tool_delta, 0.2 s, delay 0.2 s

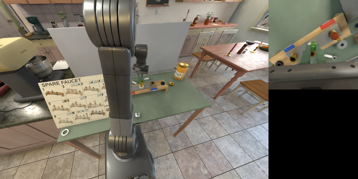R 45 454 553, -1 100 0, -97 -1 24, 14. Base. Head -14 46. Camera 662, 0 72 70, 100 0 0

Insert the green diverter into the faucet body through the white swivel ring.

R449490496500499500487 B500500500
